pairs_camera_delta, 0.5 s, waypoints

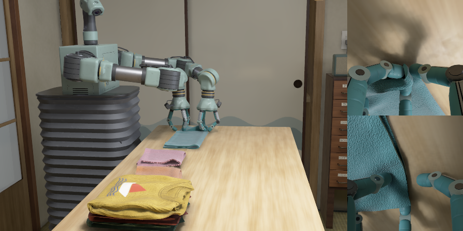R 36 61 1963, 8 99 9, -36 -6 93, 41, tips 0 -31 145, 24 14 144, -24 14 145. L 149 66 1931, -5 99 12, 97 7 -22, 9, tips 0 15 140, 10 -4 138, -10 -5 138. Base. Camera 1290, -3 -98 -20

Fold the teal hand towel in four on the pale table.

R: position x=+2 y=+3 z=-4 rotation rx=-1.5 ry=+0.1 rz=-0.3 grip=-41 thumb thumb_x=+0 thumb_y=+22 thumb_z=-6 index index_x=-22 index_y=-12 index_z=-8 middle middle_x=+23 middle_y=-13 middle_z=-8 | L: position x=-4 y=+3 z=-3 rotation rx=-1.1 ry=-0.2 rz=+1.2 grip=+39 thumb thumb_x=+0 thumb_y=+13 thumb_z=+8 index index_x=+15 index_y=-11 index_z=+10 middle middle_x=-22 middle_y=-14 middle_z=+11 | base forward=+0 left=+0 turn_left=+0.0
